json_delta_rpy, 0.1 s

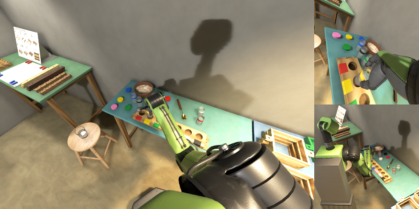R 553 -236 95, 0 -2 -100, 97 -25 0, 32, tips 15 21 125, 24 68 125, 6 69 125, -10 43 56. Base. Head -30 49. Camera 118 -39 702, 57 -33 -75, -50 -87 0

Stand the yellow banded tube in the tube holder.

{"arm": {"position": {"x": 0.3, "y": 0.3, "z": -7.0}, "rotation": {"roll": 0.0, "pitch": 0.0, "yaw": 0.4}, "grip": 0.18}}
